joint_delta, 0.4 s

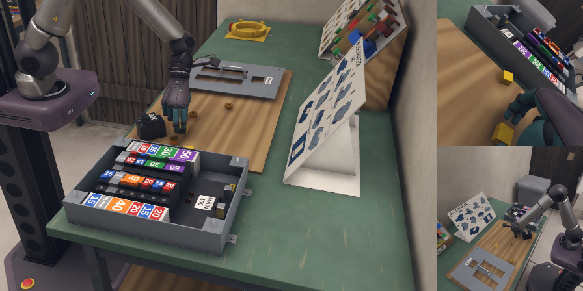R joints -16 34 10 108 -48 61 139, 471 58 37, 0 0 -100, 15 -99 0, 35, tips 15 23 123, 23 73 125, 6 73 124, -10 40 65, -21 39 58. Torso joints 670. Base. Camera 844 -919 672, -21 80 -56, 96 26 1

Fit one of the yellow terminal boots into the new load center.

R497511496501494490510507t500495501i500502500m500502501r500500501l500500501 B500500500
